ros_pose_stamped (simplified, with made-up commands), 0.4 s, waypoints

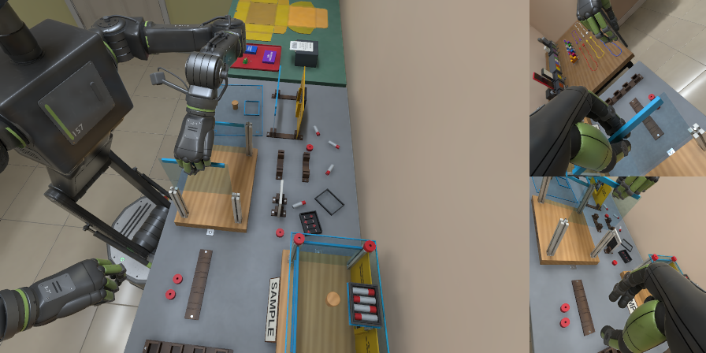R 390 -324 312, 3 8 -100, 42 90 9, 32, tips 16 23 124, 24 71 126, 6 70 125, -10 40 66, -21 39 60. L 417 -22 337, -2 -1 -100, -16 99 -1, 0, tips 16 -36 123, 23 -50 125, 8 -47 125, -10 -43 56, -22 -42 51. Base. Camera 711 -321 892, -20 52 -83, 92 39 3
right_pose: {position: {x: 0.3904, y: -0.3235, z: 0.3118}, orientation: {x: 0.216, y: 0.975, z: 0.042, w: 0.008}}
right_gripper: {position: 0.0321}
right_thumb: {thumb_x: 0.0155, thumb_y: 0.0233, thumb_z: 0.1241}
right_index: {index_x: 0.0240, index_y: 0.0706, index_z: 0.1255}
right_middle: {middle_x: 0.0064, middle_y: 0.0701, middle_z: 0.1254}
right_ring: {ring_x: -0.0098, ring_y: 0.0402, ring_z: 0.0662}
right_little: {little_x: -0.0212, little_y: 0.0389, little_z: 0.0595}
left_pose: {position: {x: 0.4165, y: -0.0219, z: 0.3374}, orientation: {x: 0.078, y: -0.997, z: 0.004, w: 0.010}}
left_gripper: {position: 0.0000}
left_thumb: {thumb_x: 0.0159, thumb_y: -0.0358, thumb_z: 0.1234}
left_index: {index_x: 0.0226, index_y: -0.0500, index_z: 0.1246}
left_middle: {middle_x: 0.0077, middle_y: -0.0473, middle_z: 0.1247}
left_ring: {ring_x: -0.0100, ring_y: -0.0429, ring_z: 0.0560}
left_little: {little_x: -0.0218, little_y: -0.0415, little_z: 0.0511}
base: {forward: 0.0000, left: 0.0000, turn_left: 0.000}

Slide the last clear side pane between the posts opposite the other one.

right_pose: {position: {x: 0.3901, y: -0.3237, z: 0.3120}, orientation: {x: 0.216, y: 0.975, z: 0.042, w: 0.008}}
right_gripper: {position: 0.0322}
right_thumb: {thumb_x: 0.0159, thumb_y: 0.0227, thumb_z: 0.1245}
right_middle: {middle_x: 0.0063, middle_y: 0.0708, middle_z: 0.1250}
right_ring: {ring_x: -0.0098, ring_y: 0.0402, ring_z: 0.0656}
right_little: {little_x: -0.0209, little_y: 0.0388, little_z: 0.0596}
left_pose: {position: {x: 0.4168, y: -0.0216, z: 0.3369}, orientation: {x: 0.076, y: -0.997, z: 0.003, w: 0.009}}
left_thumb: {thumb_x: 0.0164, thumb_y: -0.0541, thumb_z: 0.1164}
left_index: {index_x: 0.0212, index_y: -0.0436, index_z: 0.1220}
left_middle: {middle_x: 0.0049, middle_y: -0.0377, middle_z: 0.1187}
left_ring: {ring_x: -0.0102, ring_y: -0.0432, ring_z: 0.0558}
left_little: {little_x: -0.0211, little_y: -0.0406, little_z: 0.0518}
base: {forward: 0.0001, left: 0.0005, turn_left: 0.000}
